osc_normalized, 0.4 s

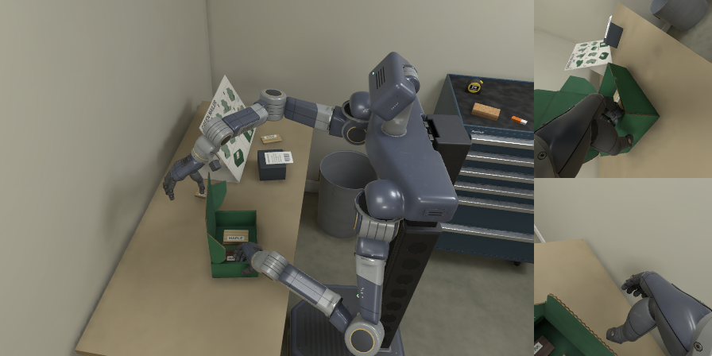R 625 19 290, 0 0 -100, 95 30 0, 78, tips 15 0 125, 21 93 126, 4 94 126, -13 94 122, -27 93 108. L 438 118 60, 51 -4 -86, -5 100 -7, 21, tips 15 -28 125, 21 -64 125, 4 -63 125, -13 -64 122, -28 -65 109. Base. Camera 349 968 1241, 2 -74 -68, -100 -5 2

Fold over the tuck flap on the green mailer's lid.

[-0.118, 0.022, -0.004, -0.010, 0.031, -0.001, -0.64, 0.000, 0.000, 0.000, 0.000, 0.000, 0.000, 0.000, 0.000, 0.000, 0.000, 0.000, 0.000, 0.000, 0.000, 0.000, 0.000, 0.005, -0.013, 0.000, 0.000, 0.000, 0.89, -0.005, -0.041, 0.001, 0.000, 0.037, 0.000, 0.000, 0.031, 0.000, 0.000, 0.046, 0.001, -0.005, 0.030, 0.000, 0.000, 0.000, 0.000]
